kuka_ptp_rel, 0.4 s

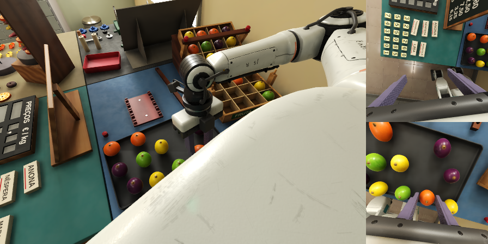R joints 77 69 -92 132 -94 86 70, 281 -260 48, -17 2 -98, -12 -99 0, 51. L joints 128 58 -104 117 117 -98 59, 364 249 279, 0 0 -100, 0 -100 0, 128. Torso joints 353. Base. Head -42 52. Camera 126 -50 515, 46 -41 -79, -67 -74 0

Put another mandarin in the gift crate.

R: PTP_REL {A1 4.60, A2 9.55, A3 5.09, A4 -0.49, A5 7.17, A6 6.54, A7 -12.84}
R: GRIP(49.8)
